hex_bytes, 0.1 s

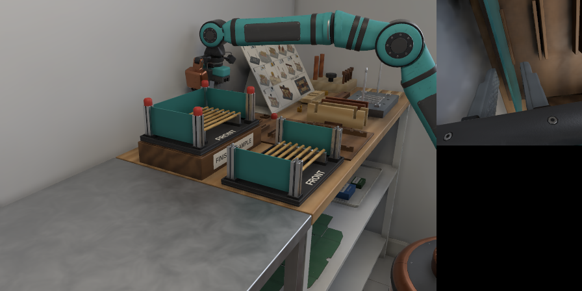R -29 362 1372, -8 100 6, 83 10 -55, 28. Base. Camera 439, 0 36 93, 100 1 0

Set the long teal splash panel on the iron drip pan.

800800800800800800BF3800800800
